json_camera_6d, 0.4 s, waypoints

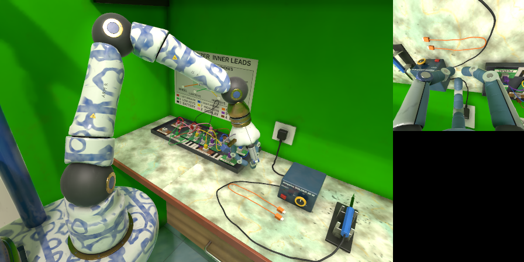R 175 101 716, 29 84 46, -23 -41 89, 16, tips 0 -16 146, 14 8 145, -14 8 145. Base. Camera 1427, 3 -88 -47
{"arm": {"position": [0.175, 0.101, 0.716], "rotation": [-0.931, 0.358, -0.072, -0.225, -0.407, 0.885], "gripper": 0.016, "thumb": [0.000, -0.016, 0.146], "index": [0.014, 0.008, 0.145], "middle": [-0.014, 0.008, 0.145]}, "base": [0.000, 0.000, 0.000]}

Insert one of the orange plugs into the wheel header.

{"arm": {"position": [0.236, 0.174, 0.658], "rotation": [-0.789, 0.352, -0.503, -0.552, -0.049, 0.832], "gripper": 0.020, "thumb": [0.000, -0.018, 0.147], "index": [0.016, 0.009, 0.147], "middle": [-0.016, 0.009, 0.147]}, "base": [0.000, 0.000, 0.000]}
